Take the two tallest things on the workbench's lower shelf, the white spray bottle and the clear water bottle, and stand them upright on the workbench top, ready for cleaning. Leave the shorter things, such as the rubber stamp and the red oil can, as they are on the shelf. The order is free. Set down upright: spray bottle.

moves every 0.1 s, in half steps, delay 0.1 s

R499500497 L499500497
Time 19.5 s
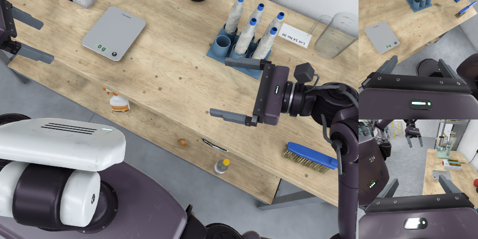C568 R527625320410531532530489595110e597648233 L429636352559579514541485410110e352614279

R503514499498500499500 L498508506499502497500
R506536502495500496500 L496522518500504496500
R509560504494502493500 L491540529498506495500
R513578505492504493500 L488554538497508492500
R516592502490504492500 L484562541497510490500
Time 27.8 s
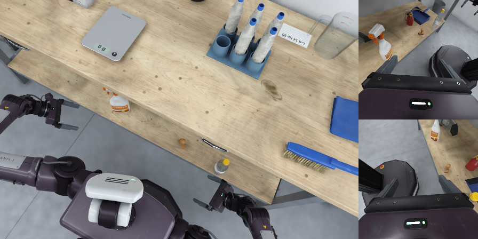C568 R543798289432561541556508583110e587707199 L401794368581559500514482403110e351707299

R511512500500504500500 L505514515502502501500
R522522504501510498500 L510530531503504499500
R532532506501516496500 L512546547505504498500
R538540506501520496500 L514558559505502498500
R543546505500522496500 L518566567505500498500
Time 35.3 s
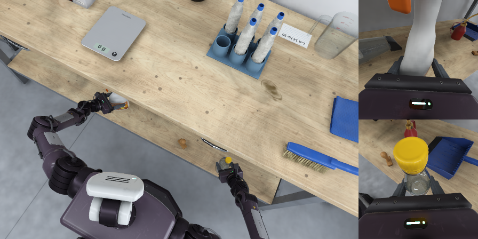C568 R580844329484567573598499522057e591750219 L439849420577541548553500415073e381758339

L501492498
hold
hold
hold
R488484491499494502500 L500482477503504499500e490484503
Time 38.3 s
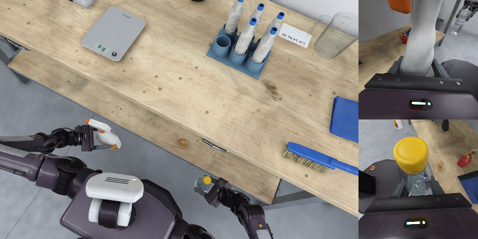C568 R542798295442567546564503577057e586711197 L440801346590541516517500402073e353703306

hold
hold
L499496497501500498500
hold
hold
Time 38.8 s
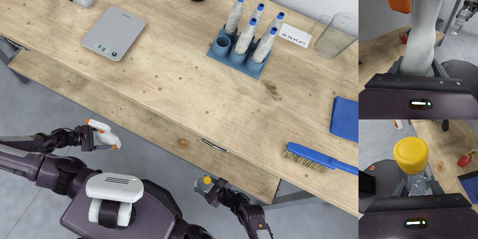C568 R542798295442567546564503577057e586711197 L440801346590540516517500402073e353703306

hold
R501494498 L501494498
R501490498 L501490498
R501484498e500486500 L498482499e501484498
R499476497e502478501 L498474499e500476500
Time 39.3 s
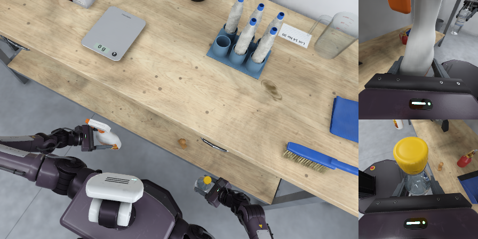C568 R542796295442567546564503577057e586710197 L440799346590540516517500402073e353702306

R499470497e502470501 L498468499e500470500
R501464498e500466500 L499462497e500464500
R501456498e500462500 L501456498e500458496
R501450498e499456497 L501448498e500454494
R501448498e497456497 L498446499e501450492
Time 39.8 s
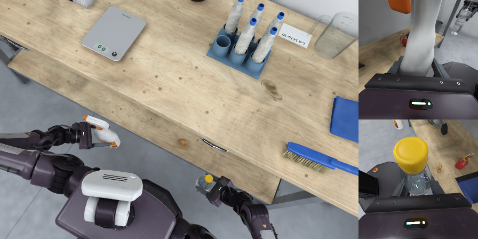C568 R542787295442567546564503577057e586702197 L440790346590540516517500402073e353694306

R501454498e499460497 L498452499e501456496
R499460497e500462500 L501458498e500462500
R499460497e502462501 L501460498e500462500
R499458497e502462501 L499458497e500460500
R501458498e502460501 L499456497e500458500
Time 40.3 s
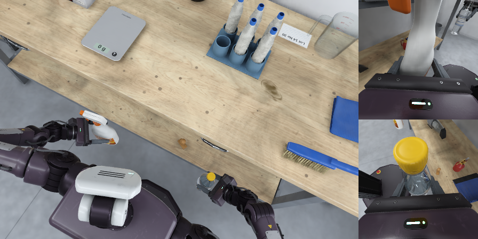C568 R542775295442567546564503577057e586691197 L440779346590540516517500402073e353683305

R501458498e500458500 L499454497e501458498
R501458498e500462500 L499456497e501460496
R499460497e500464500 L499458497e499462497
R499460497e502462501 L501460498e499462502
R501456498e500460500 L500456500e500458500
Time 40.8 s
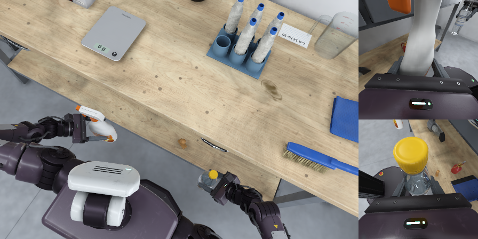C568 R542763295442567546564503577057e586678197 L440767346590540516517500402073e353669305

R501456498e500460500 L498456499e501458498
R501458498e500462500 L499456497e501460498
R500464496e502464501 L499462497e500464500
R501460498e500462500 L501458498e501460498
R501464498e502466501 L499462497e500464500
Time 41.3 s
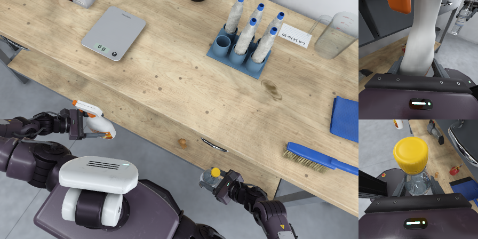C568 R542753295442567546564503577057e586667197 L440756346590540516517500402073e353659305

R499462497e502464501 L499460497e498462499
R499454497e500458500 L499454497e501456498
R500456496e500460500 L498454499e501458498
R501456498e500460500 L499454497e499458497
R501454498e502458501 L501452498e501456498
